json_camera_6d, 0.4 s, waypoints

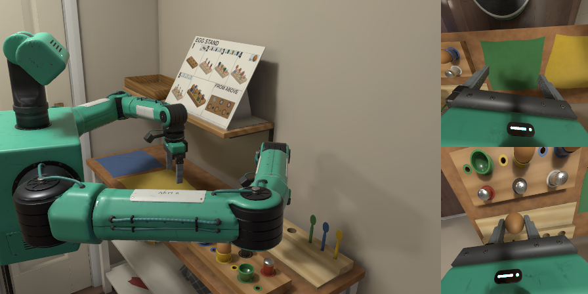R 142 217 1127, -3 93 36, -58 -30 75, 42. L -161 89 1336, -4 94 35, -39 -34 86, 110. Base. Camera 741, 3 -93 -35
{"right": {"position": [0.142, 0.217, 1.127], "rotation": [-0.813, 0.185, -0.552, -0.581, -0.305, 0.755], "gripper": 0.042}, "left": {"position": [-0.161, 0.089, 1.336], "rotation": [-0.919, 0.108, -0.378, -0.392, -0.337, 0.856], "gripper": 0.110}, "base": [0.000, 0.000, 0.000]}

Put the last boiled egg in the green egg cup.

{"right": {"position": [0.075, 0.261, 1.021], "rotation": [-0.813, 0.179, -0.554, -0.581, -0.306, 0.754], "gripper": 0.039}, "left": {"position": [-0.161, 0.089, 1.335], "rotation": [-0.920, 0.109, -0.377, -0.391, -0.339, 0.856], "gripper": 0.110}, "base": [0.000, 0.000, 0.000]}
